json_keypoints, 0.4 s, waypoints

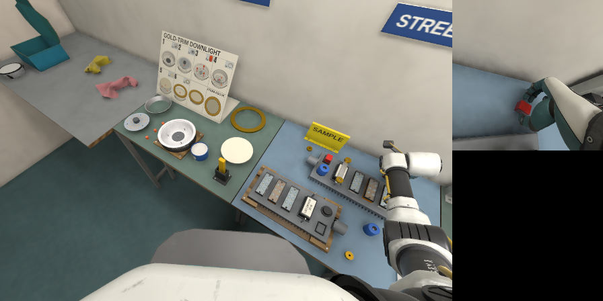R 459 -651 29, 0 -1 -100, 56 -83 0, 33, tips 15 23 124, 23 71 126, 6 71 125, -10 40 66, -22 39 60. Base. Camera 64 -1 709, 57 4 -82, 7 -100 0
{"arm": {"points": [459.7, -650.1, 148.6, 444.6, -628.9, 28.6, 474.4, -672.7, 28.7], "thumb": [14.8, 22.6, 124.0], "index": [23.2, 70.5, 125.7], "middle": [6.1, 70.6, 125.1], "ring": [-10.2, 40.2, 65.8], "little": [-21.5, 39.1, 59.6]}, "base": [0.0, 0.0, 0.000]}

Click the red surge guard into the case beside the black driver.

{"arm": {"points": [459.1, -650.5, 147.8, 445.6, -631.6, 27.7, 472.3, -670.9, 27.9], "thumb": [14.8, 26.6, 124.0], "index": [23.2, 64.5, 124.7], "middle": [6.1, 65.6, 125.1], "ring": [-10.2, 40.2, 66.0], "little": [-21.1, 38.7, 59.6]}, "base": [-0.1, 0.1, 0.000]}
